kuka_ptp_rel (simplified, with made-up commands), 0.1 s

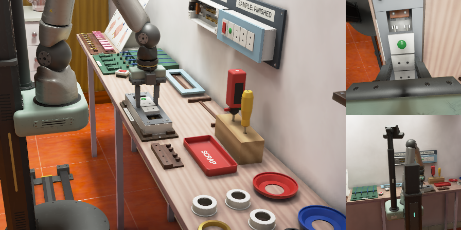R joints 38 9 0 134 0 37 -129, 310 -208 61, 0 1 -100, 100 1 0, 49. Torso joints 412. Base. Camera -59 -1523 619, 30 86 -40, 95 -32 3

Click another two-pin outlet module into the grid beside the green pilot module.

PTP_REL {A1 0.00, A2 0.60, A3 0.00, A4 0.13, A5 0.00, A6 -0.69, A7 0.00}
GRIP(36.7)
